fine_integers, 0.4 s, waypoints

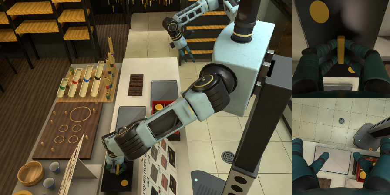R 358 -329 1144, -37 -28 -88, -60 80 0, 112, tips 18 -79 125, 19 80 124, -19 34 131, -19 -34 132. L 430 334 859, 0 0 -100, 88 47 0, 7, tips 19 11 130, 19 -12 131, -19 -12 130, -19 11 130. Base. Camera -41 781 1898, 39 -62 -68, -87 -49 -5
35818,-32910,114400,8442,-25361,2054,11170,1831,-7932,12464,1857,7973,12425,-1857,3366,13143,-1857,-3425,13165,43040,33356,85875,16104,26940,0,671,1860,1084,12976,1857,-1208,13058,-1857,-1185,13045,-1857,1117,13013,0,0,0

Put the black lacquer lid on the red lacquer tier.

35897,-33020,114336,8447,-25362,2033,11170,1832,-7880,12497,1857,7912,12457,-1857,3360,13149,-1857,-3439,13088,51362,19481,92947,16125,26948,-29,0,1858,-1895,11094,1857,3054,9531,-1857,3054,9530,-1857,-3065,9624,3,-15,-1
